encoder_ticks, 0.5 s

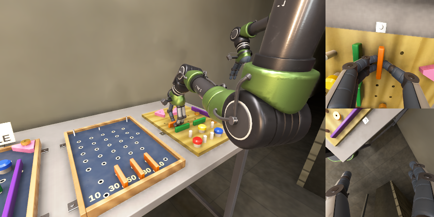R joints -14 73 3 10 -115 15, 685 -52 185, 0 0 -100, 100 0 0, 126, tips 0 -75 146, 12 74 147, -12 74 147. L joints 9 -2 102 -17 -63 -154, 507 319 22, 0 0 -100, 84 54 0, 8, tips 0 13 145, 12 -12 147, -12 -12 147. Torso joints 723. Base. Camera -129 412 336, 93 -5 -36, -5 -100 0
1888,2882,2084,2160,737,2220,126,0,-75,146,12,74,147,-12,74,147,2152,2026,3209,1855,1328,299,8,0,13,145,12,-12,147,-12,-12,147,723,0,0,2048

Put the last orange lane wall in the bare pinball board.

1888,2882,2084,2160,737,2220,126,0,-75,146,12,74,147,-12,74,147,2153,2028,3244,1861,1293,285,0,0,-8,134,12,5,139,-12,5,139,723,0,0,2048
